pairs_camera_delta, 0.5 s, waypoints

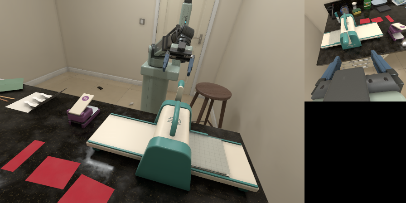R 102 -133 632, -26 88 -40, -96 -22 16, 94. Camera 387, 11 -85 -51

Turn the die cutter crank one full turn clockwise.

position x=+34 y=+21 z=-10 rotation rx=-0.4 ry=-0.2 rz=-0.1
